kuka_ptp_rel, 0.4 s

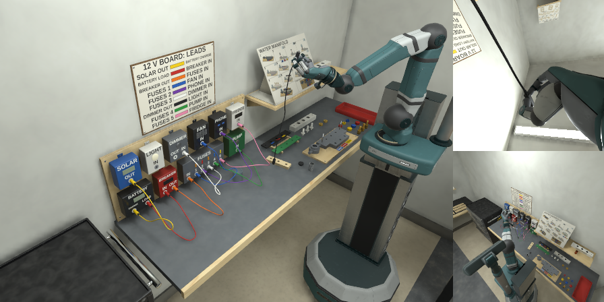R joints 37 -11 135 -64 -115, 430 -323 1550, 13 -77 62, 99 17 1, 3, tips 18 34 106, 18 58 107, 6 46 62. Torso joints 777. Base. Camera 1478 308 1951, -60 -56 -57, -68 73 0

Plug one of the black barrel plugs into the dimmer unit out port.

GRIP(0.0)
SET_thumb({thumb_x -0.8, thumb_y -0.5, thumb_z 1.1})
SET_index({index_x 0.0, index_y -0.9, index_z -0.9})
SET_base({forward 111.8, left -0.2, turn_left -0.19})
